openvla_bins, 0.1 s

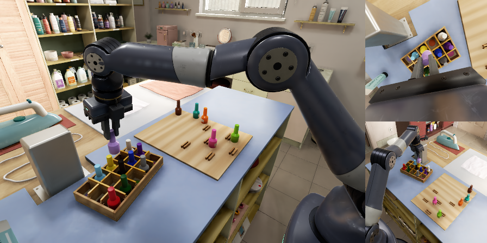R -203 33 572, -16 77 61, 69 -36 63, 15. Base. Camera 492, 2 -86 -51

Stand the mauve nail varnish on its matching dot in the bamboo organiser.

118 136 115 128 128 128 1 128 128 128
